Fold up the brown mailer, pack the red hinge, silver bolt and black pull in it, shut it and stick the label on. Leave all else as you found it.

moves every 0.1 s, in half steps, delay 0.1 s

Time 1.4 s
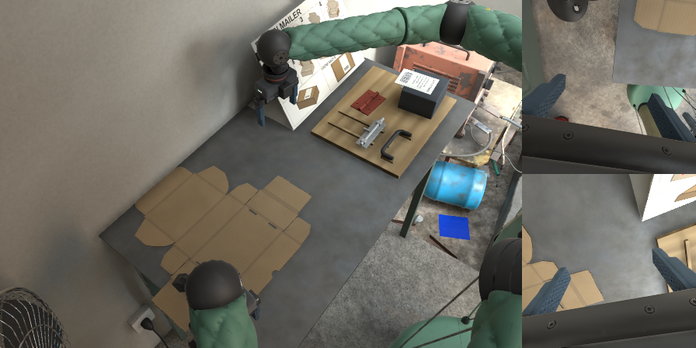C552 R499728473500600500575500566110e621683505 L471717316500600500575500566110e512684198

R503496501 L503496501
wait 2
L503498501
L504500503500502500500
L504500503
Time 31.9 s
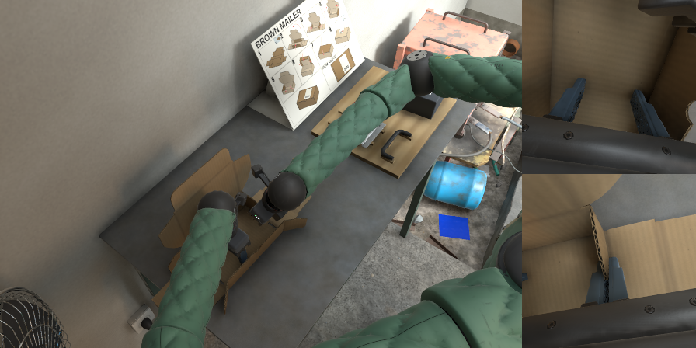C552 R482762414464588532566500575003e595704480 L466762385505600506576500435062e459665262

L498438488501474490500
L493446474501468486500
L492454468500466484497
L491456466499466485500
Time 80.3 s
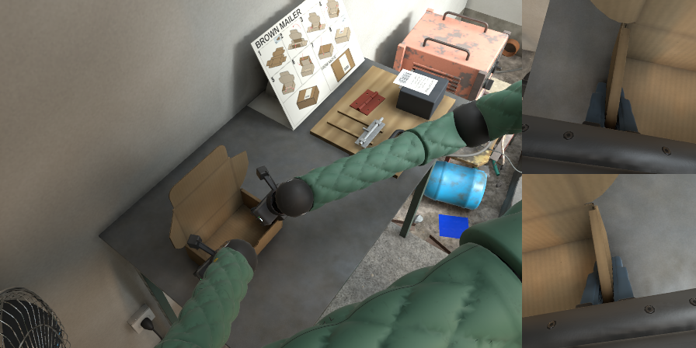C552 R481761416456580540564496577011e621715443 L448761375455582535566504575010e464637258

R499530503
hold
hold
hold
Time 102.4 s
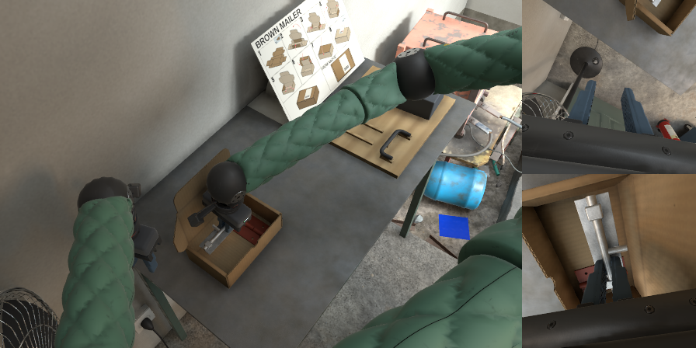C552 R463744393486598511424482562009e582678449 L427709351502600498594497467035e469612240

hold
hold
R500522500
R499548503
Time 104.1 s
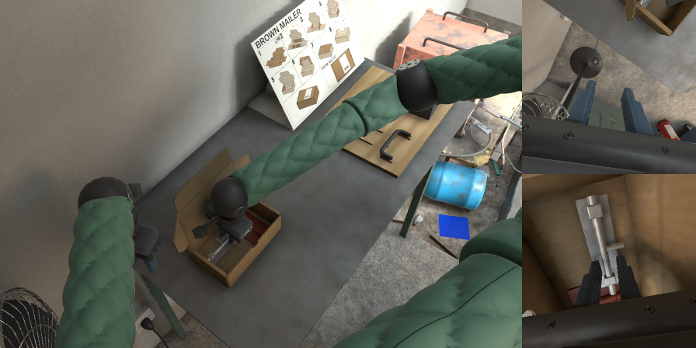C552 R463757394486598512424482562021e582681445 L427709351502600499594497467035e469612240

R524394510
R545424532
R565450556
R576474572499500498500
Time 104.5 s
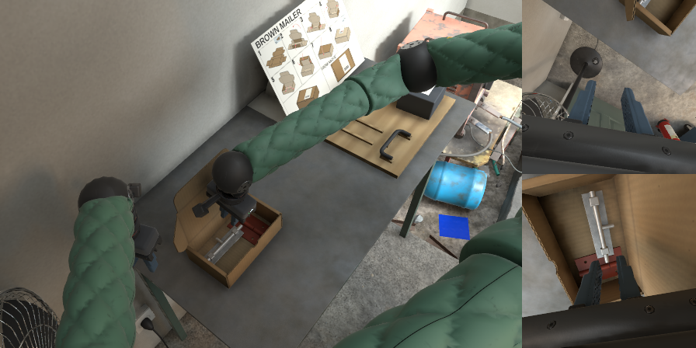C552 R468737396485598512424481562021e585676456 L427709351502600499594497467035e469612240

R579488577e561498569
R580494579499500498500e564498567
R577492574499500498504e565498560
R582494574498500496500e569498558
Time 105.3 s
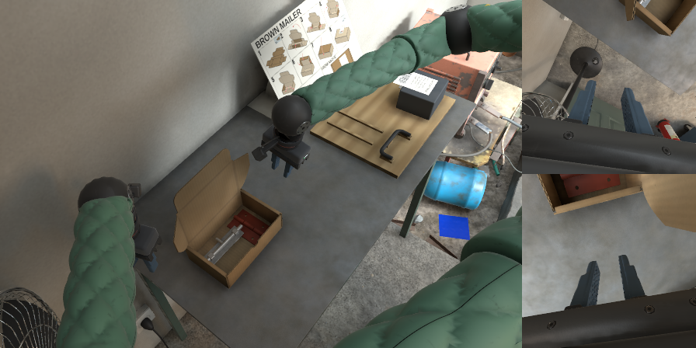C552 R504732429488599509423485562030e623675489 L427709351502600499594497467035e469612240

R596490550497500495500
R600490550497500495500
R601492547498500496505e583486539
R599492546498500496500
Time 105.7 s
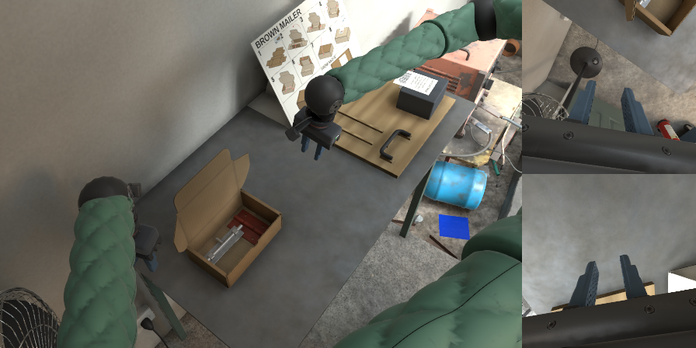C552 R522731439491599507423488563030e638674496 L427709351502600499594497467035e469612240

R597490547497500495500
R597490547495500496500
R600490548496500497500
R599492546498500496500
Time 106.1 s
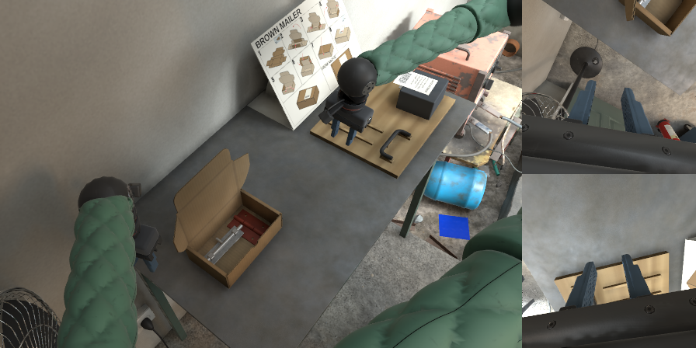C552 R543729449493600505423492563035e660670504 L427709351502600499594497467035e469612240

R600492548497500495500
R600490548497500495500e592468518
R598494549497500495500e593464515
R590510544
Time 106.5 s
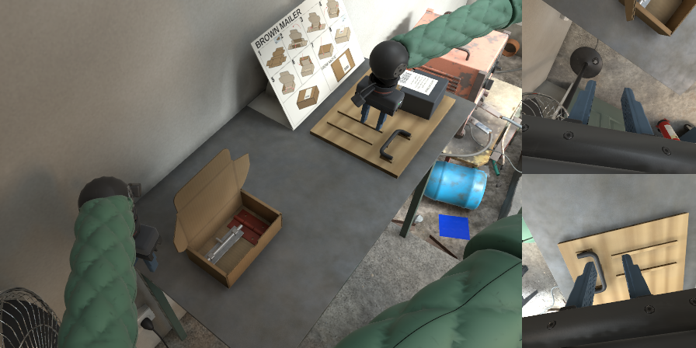C552 R564728460496600503422495563035e682664508 L427709351502600499594497467035e469612240

R583530539496500497500
R555564525495500496500
R524584510
R505558502
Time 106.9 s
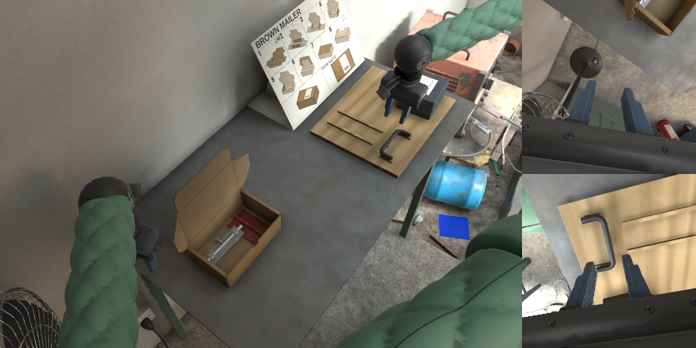C552 R580735467498600500422499563035e699661508 L427709351502600499594497467035e469612240

R501518502
hold
hold
R504496498500500500500
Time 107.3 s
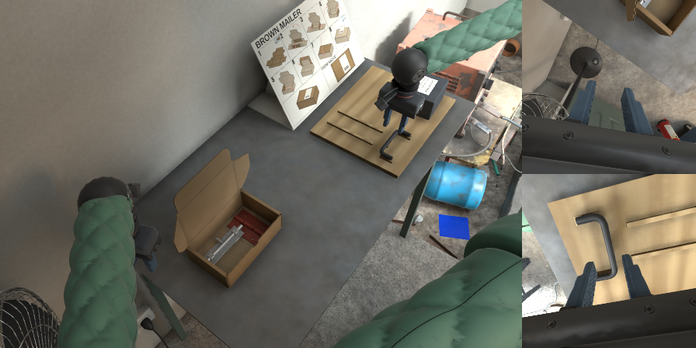C552 R580743468499600500422499563035e699664506 L427710351502600498594497467035e469612240

hold
R502518499
R498554501501500497500
R498570501501500497493
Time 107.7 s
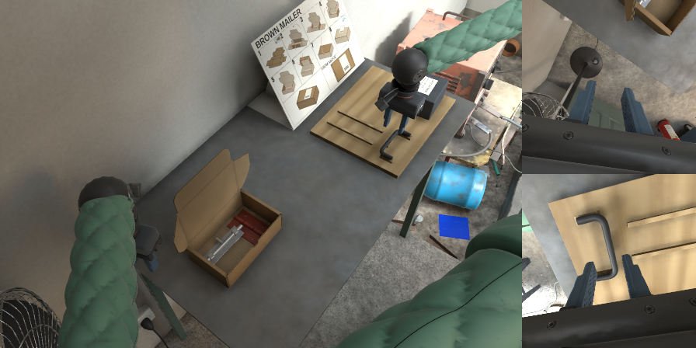C552 R581744468499600500422499563035e699665506 L427709351502600499594497467035e469612240

R501554502
R504534500
R504518498
R503510501
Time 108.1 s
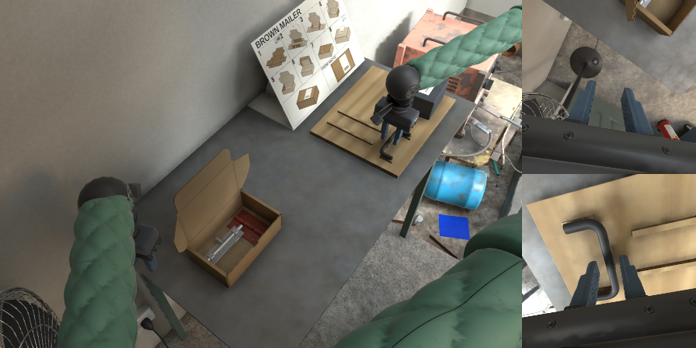C552 R580757468501600500422500563028e697670504 L427709351502600498594497467035e469612240

hold
R502498499
R502498499500500500472
hold
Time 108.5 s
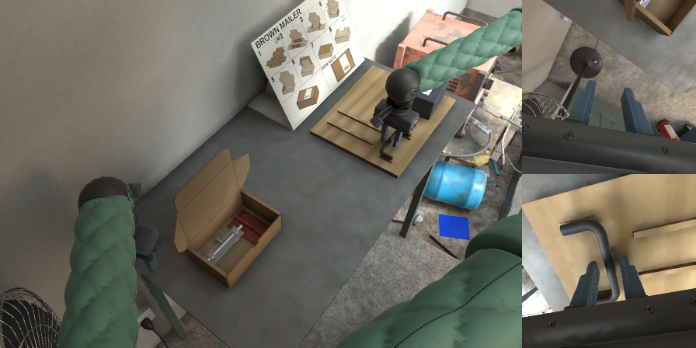C552 R580758468500600500422500563028e697671504 L427709351502600499594497467035e469612240

hold
hold
hold
hold
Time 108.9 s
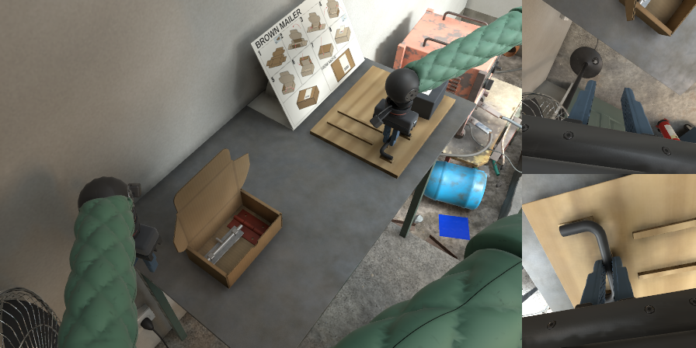C552 R580758468501600500422500563011e697671504 L427709351502600498594497467035e469612240

R504490498e489494506
R502452499
R503410501
R502388499
R495388496
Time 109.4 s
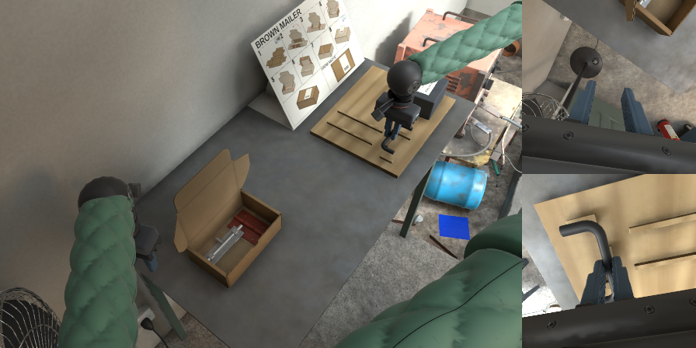C552 R580749468500600500422500563011e698667506 L427709351502600498594497467035e469612240

R468412483
R438442470
R416472460500500500500e395516501
R407494455501500502500e389524493
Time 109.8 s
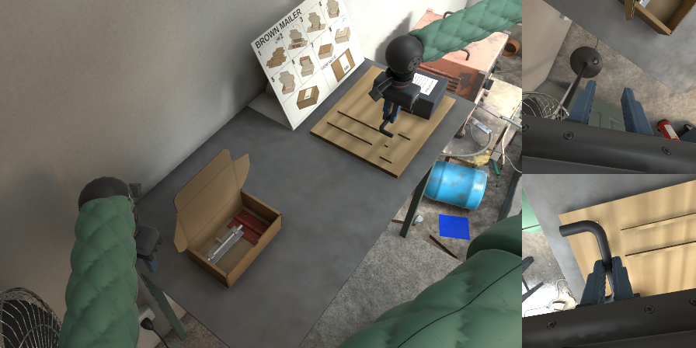C552 R573730464501600500422500563011e690663509 L427709351502600499594497467035e469612240

R405504452502500504500e387528485
R408504453
R406502454
R406502454
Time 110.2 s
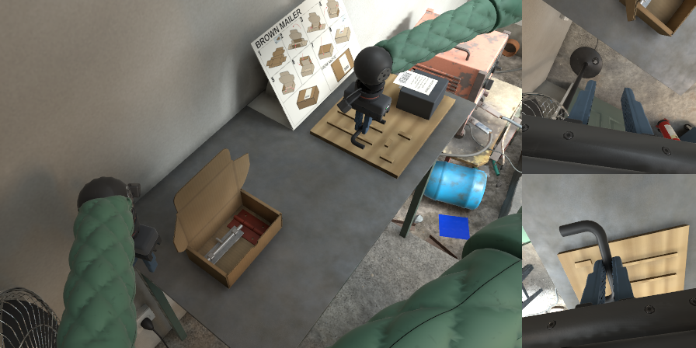C552 R550731454500600501422499563011e662669505 L427709351502600498594497467035e469612240

R405502452502500504500
R408504453
R406504454
R406502454e394508458
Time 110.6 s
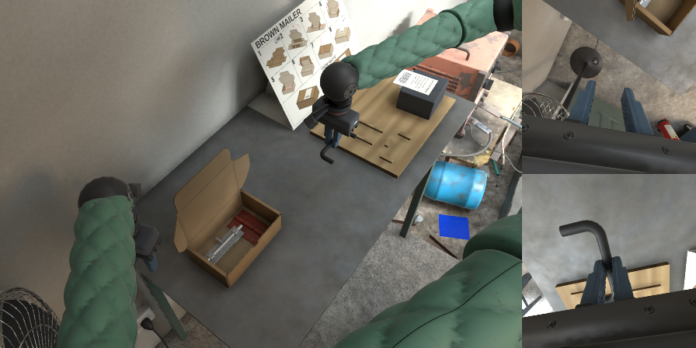C552 R528732443499600502422498563011e640673497 L427709351502600498594497467035e469612240

R405502452502498504500e393504454
R410502449e399506449
R417500441e403506444
R425500430e407506439
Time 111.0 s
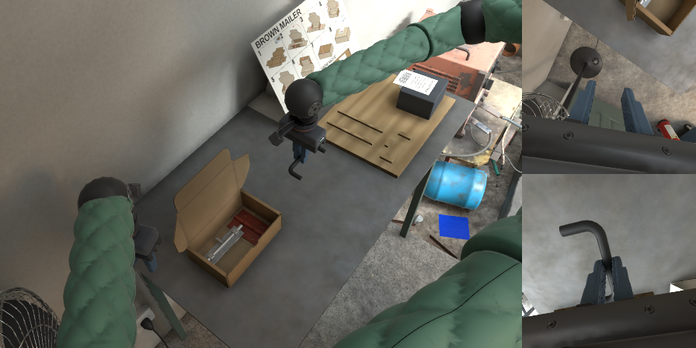C552 R510734434498600503422497562011e624674490 L427709351502600498594497467035e469612240

R433500420502500504500e411508435
R436500412e413510429
R439500415e416506427
R440500412e417504425
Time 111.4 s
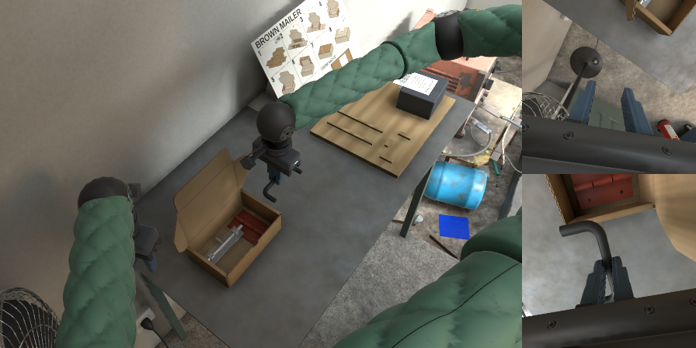C552 R492735415497600504422495562011e602676474 L427709351502600499594497467035e469612240

R440500412e420502421
R441500414e421500415
R441498414e425496414
R443506417
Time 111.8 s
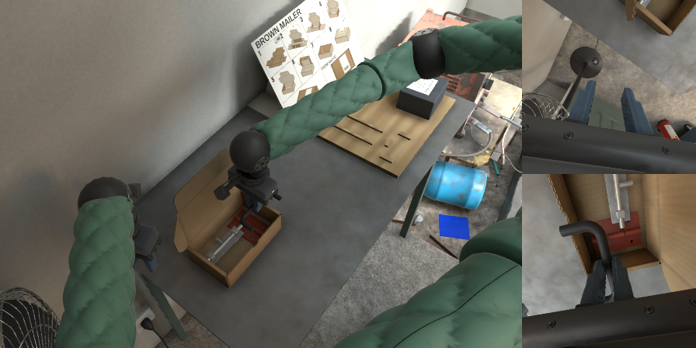C552 R480736399497600503422495563011e590676462 L427709351502600499594497467035e469612240

R452532433
R464552456
R483538482
R498512496
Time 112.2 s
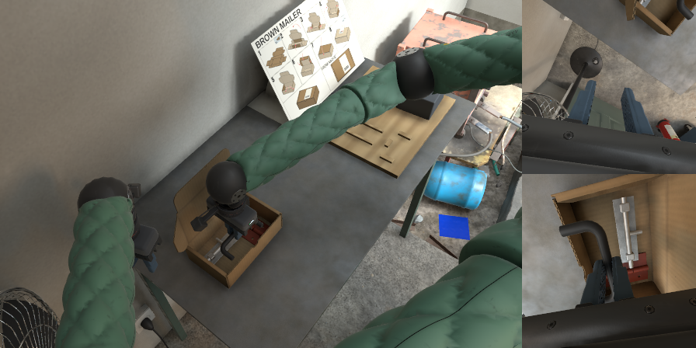C552 R468744384497600503422495562011e580678446 L427709351502600499594497467035e469612240

R504496503
hold
hold
hold
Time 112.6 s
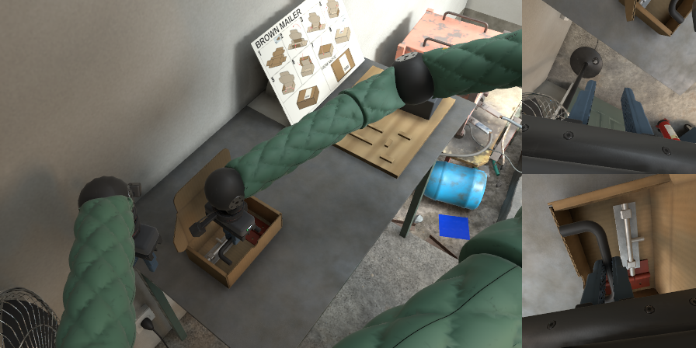C552 R468744384496600503422495562011e580678446 L427709351502600498594497467035e469612240

R500524500
R497550504
R498564505
R500558504
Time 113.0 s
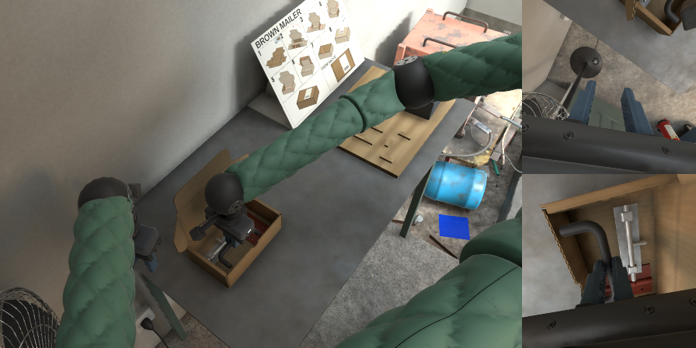C552 R467752384497600503422495562011e580681442 L427709351502600499594497467035e469612240

R502542504
R502522504
R503510501
R504504500500500500510
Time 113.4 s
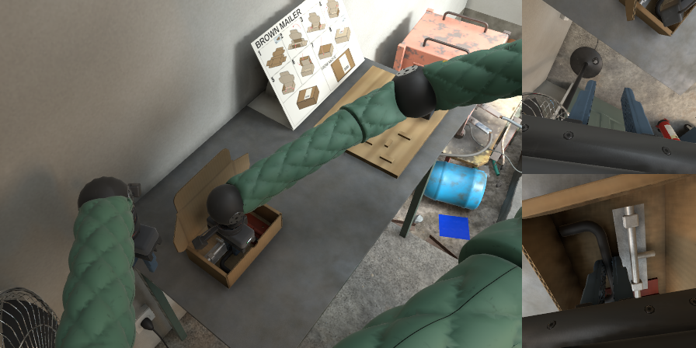C552 R467761385496600503422495563011e581684440 L427709351502600499594497467035e469612240

hold
hold
R502496499
R502488499e487490489
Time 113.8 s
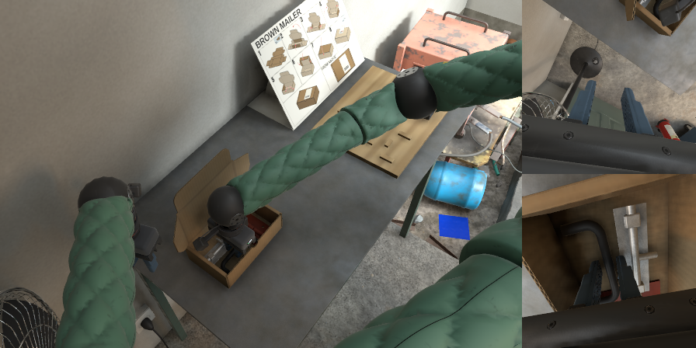C552 R467762385497600503422495563021e581684440 L427709351502600499594497467035e469612240

R505450497e486478503
R508406498e486466517
R512386500e488462525
R516386509e490462528 L506496503
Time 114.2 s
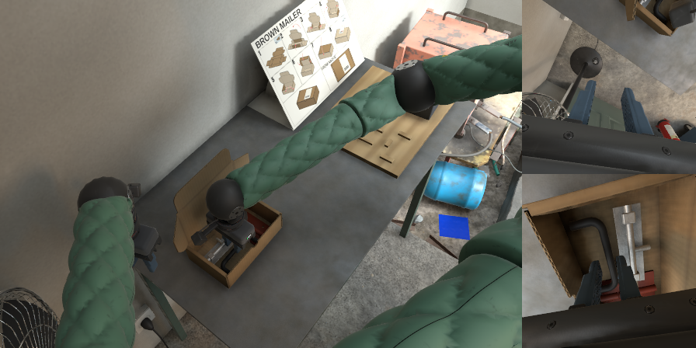C552 R467748385496600503422495563021e580678446 L427709351502600499594497467035e469612240

R526398531499500498500e502466540 L515496524498494501500
R536412558498500496503 L524496544498486501500
R542426575498500496500 L529498557501482502500
R544428583496500497510 L530498559501482502500
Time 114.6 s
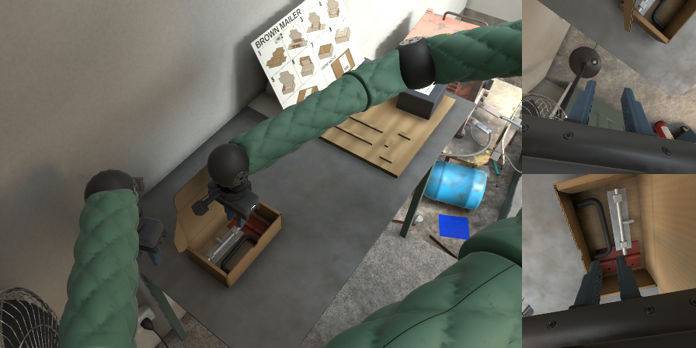C552 R472730391497600503422496562021e583673456 L429709356502600498596497471035e467613243

R545434582495500496500 L530498554500484500500e474504556
R545432585497500495504 L530496554500482500500
R536438585498500496500 L528494555501482502500
R517446589498500496500e518462540 L527496549499484503500
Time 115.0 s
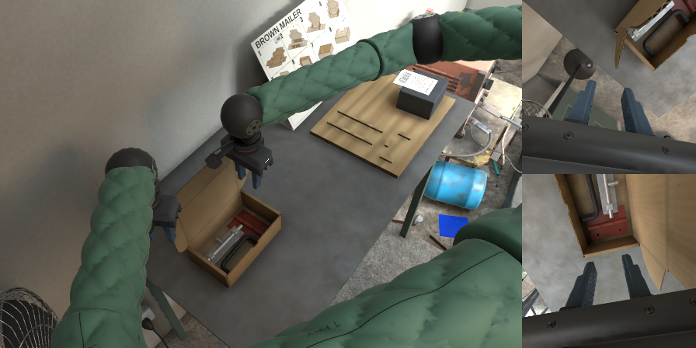C552 R481716409499600500422499562035e592668471 L435710368502600498599498485035e463613252

R480472584498500496500 L518498529500490500500
R447496573498500496500
R457504542 L501498497500500500500
hold
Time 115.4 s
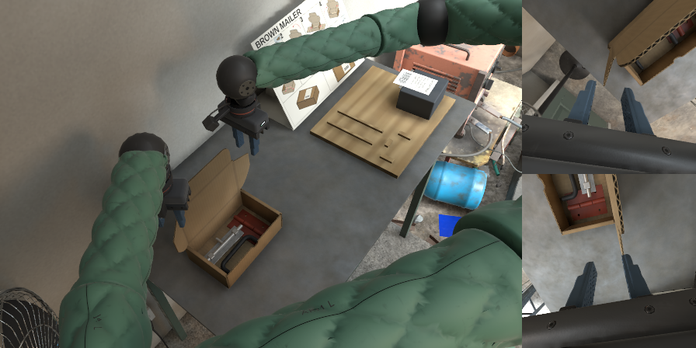C552 R477709427502600498422502562035e594662477 L439710375502600498600498493035e460614257

hold
hold
hold
hold
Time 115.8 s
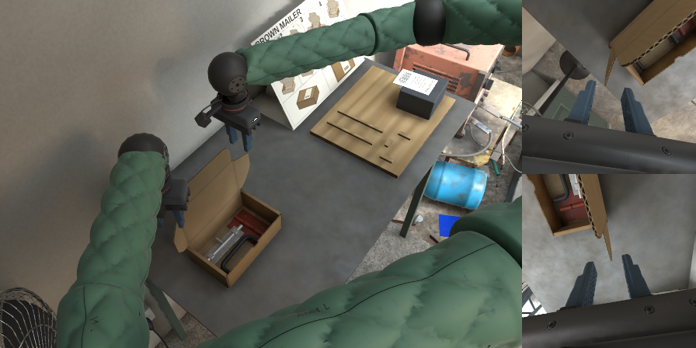C552 R475710429502600499422502562035e593661476 L438710375501600498600499492035e460614258

R503528496501504502493 L504528503501500502493
R502554492501506502500 L504554503503500501500
R503556494501504502493 L503554501
R504538498501502502493 L503538501501500502493
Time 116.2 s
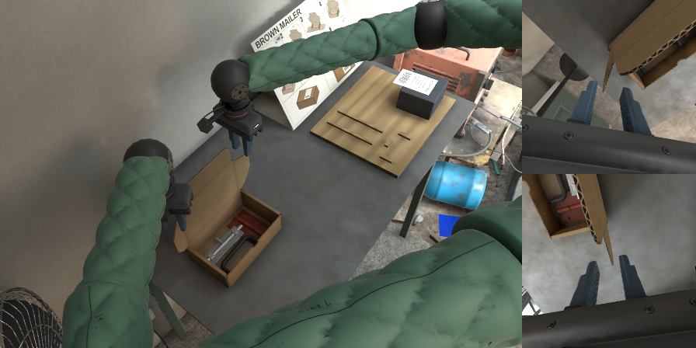C552 R476717428501600499424502565024e594665474 L438717376501600499600499492028e460616260

R506518499501500502493 L505518502
R506502499500500500493 L504502500500502500493
hold
R502496499500500500495 L504496500500500500495
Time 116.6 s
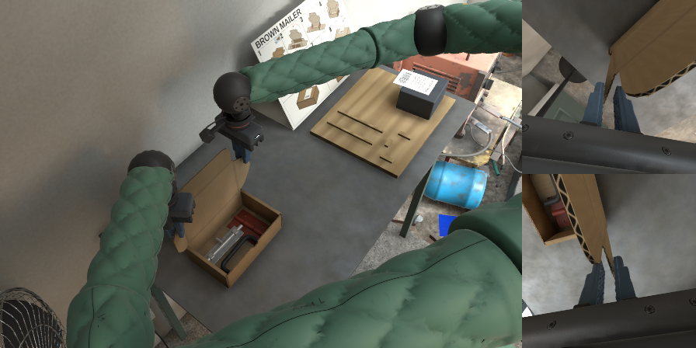C552 R476721428501600499424501565014e595667474 L438722376501600499600499491014e460617260

hold
R502498499500500500497 L502496499500500500497
L502496499
R504498500501502502497 L504496500501498502497
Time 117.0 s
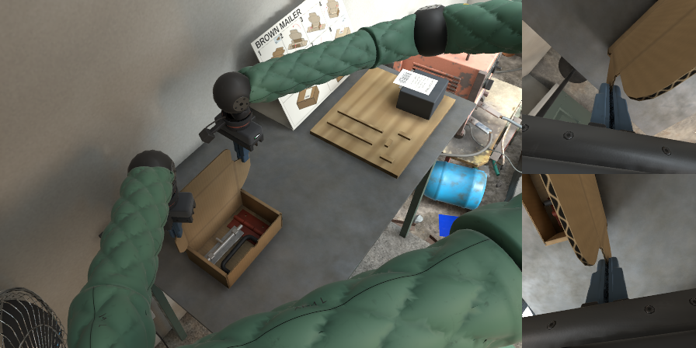C552 R476721428501600499424501565002e594667474 L439721376501600499600499491003e460617261

R509498495502516504500 L508496498502490504500
R513498491503530505500 L511498496505482504500
R516498487504536507504 L516498496506478506504
R516498487504536507500e501514490 L516498496506476506500
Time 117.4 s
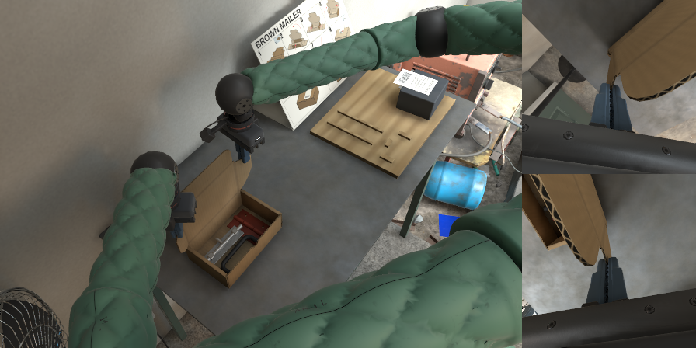C552 R477721427498600501434498575002e596670474 L440722375498600501600502500002e461618258

R516498487503536505500e499512489 L516498496505478504500
R513498486501536506500 L514498497505478504500
R513500486502536508500 L514498497506478503500
R513500486502536508500 L514498497506478503500
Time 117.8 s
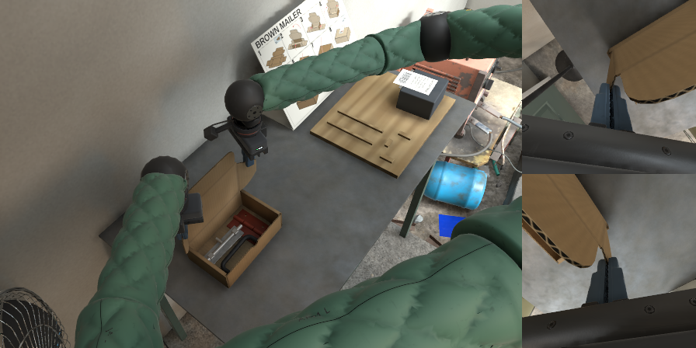C552 R479722424494600505456493590002e599673473 L442722374494600505598505518002e462618255

R512500484502536508500 L514500497506478503500
R510500485500536509500 L515500498506476503500
R510500485500536509500 L515500498506478503500
R509500484500536509500 L515500498506478503500
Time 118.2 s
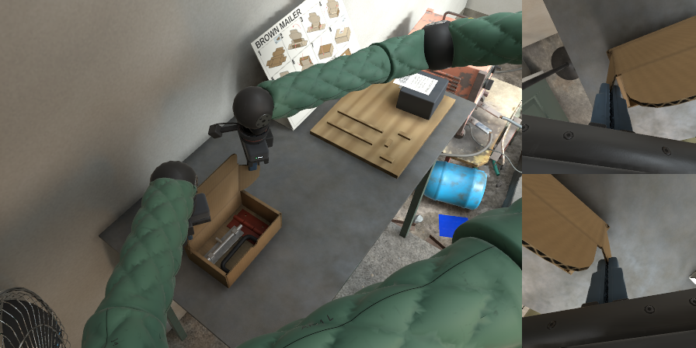C552 R481722421490599508482490598002e601679471 L445723374490599508594506534002e463618253

R507500484500536509500 L515500498506478503500
R507500484499536510500 L515500498506478503500
R506500485499534510500 L513500499508478502500
R506500485499534510500e495518478 L513500499508478502500
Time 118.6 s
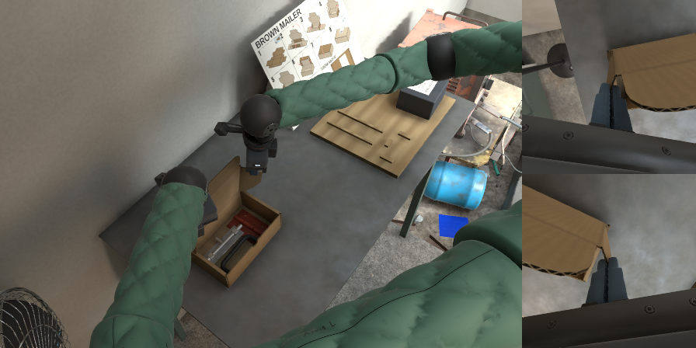C552 R482723418486598512509489599002e603684468 L447723374486598512587507549002e464619251

R505502484499536510500 L513500499508478502500
R505502484499534510500 L514500501508478502500
R505502484497534511500 L514500501508478502500e497502506
R503502485497534511500 L514500501510478501500e497498506
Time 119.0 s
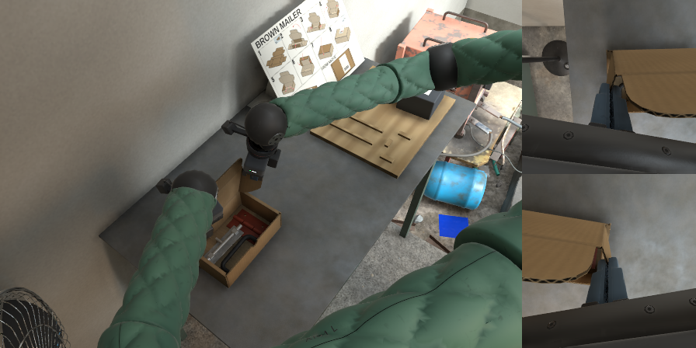C552 R483724415483597515532491594002e604688465 L449724374482597514578505562002e464619250

R503500485497534511500 L514500501509480500500e498506505
R501500486497534511500 L514502501509480500500e498508505
R501502486496534514500 L513502499509478500500
R501502486497530515500 L513502499511480503500
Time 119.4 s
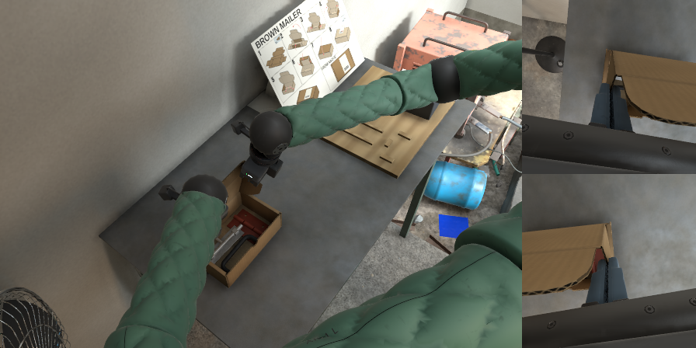C552 R483725412479596519559497581002e606695458 L451725374478596518566501575002e465620249

R509510484507518521500 L517510493516488512500
R518516483518506524500 L522518486519496522500
R523522483523500529500e526514506 L524522482522500527500
R523522483523500529500e523512505 L524524485522500527500
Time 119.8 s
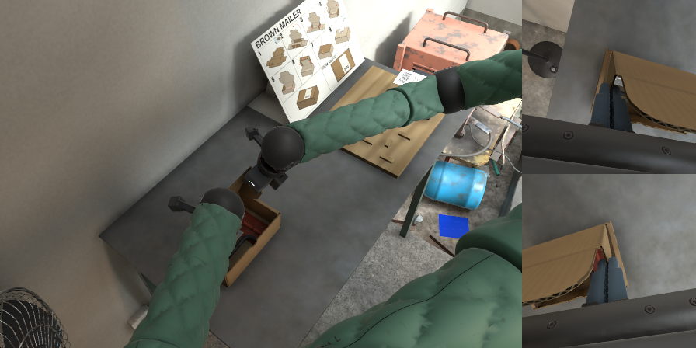C552 R485728409466589529568502574002e611700458 L454728372465589528560498580002e467621244

R519524485522500527500 L520526487522500527500
R516524487521500525500 L518526488520500523500
R515524490520500523500 L515526490519502522500
R513524491520498523500 L514526492519502522500
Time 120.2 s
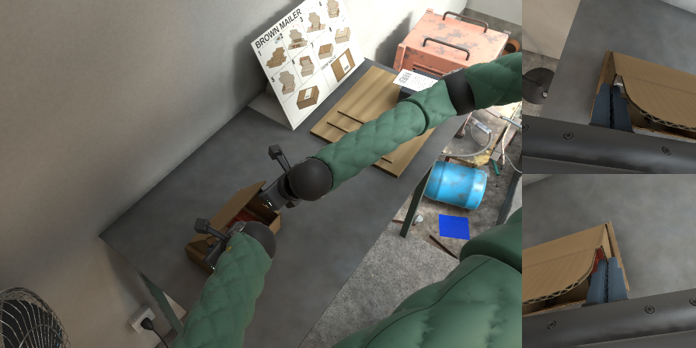C552 R488734406449575543567503574002e617704458 L458733370448574542560497580002e469626241

R509514495512498514500 L511516496511500512500
L508506498502500504500
hold
hold
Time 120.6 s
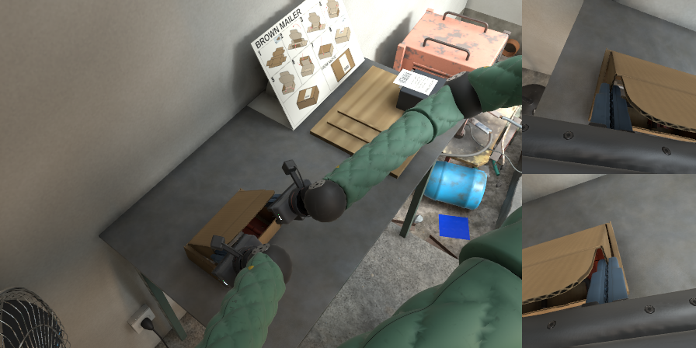C552 R489736405442566548566504575002e619705458 L459736369442566547561496579002e470628241

R504498498497500499490 L504500500499502498511
hold
R504498498499500498500
hold
